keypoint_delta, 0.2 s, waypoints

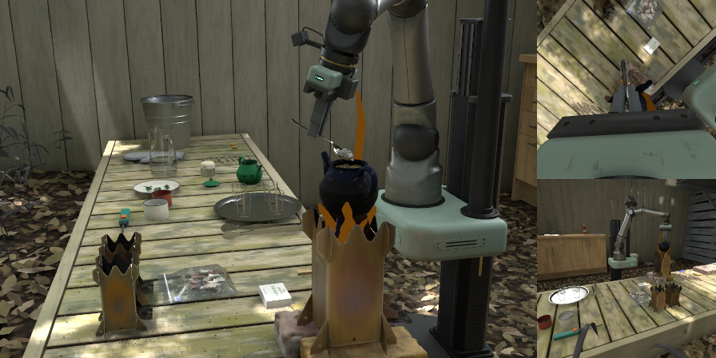R 83 209 1058, -28 95 16, 51 0 86, 6. Base. Camera 679, -1 28 96, 100 2 0

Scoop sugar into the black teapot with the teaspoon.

R521502488474485522468485512
